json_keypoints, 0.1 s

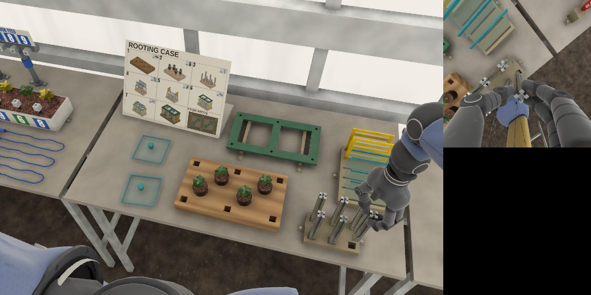R 581 -593 224, 0 1 -100, -69 -73 -1, 11, tips 0 -16 176, 15 17 178, -15 18 178. Base. Camera 31 -343 1111, 59 17 -79, 27 -96 -1
{"arm": {"points": [580.5, -594.0, 344.1, 591.8, -582.0, 224.2, 570.1, -604.8, 224.0], "thumb": [0.0, -16.3, 176.3], "index": [15.2, 17.0, 177.7], "middle": [-15.2, 18.3, 177.8]}, "base": [0.0, 0.0, 0.000]}

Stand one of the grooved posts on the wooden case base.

{"arm": {"points": [581.6, -590.8, 395.5, 588.9, -582.8, 275.6, 574.9, -597.6, 275.5], "thumb": [0.0, -0.3, 169.3], "index": [15.2, 5.0, 172.7], "middle": [-15.2, 5.3, 172.8]}}
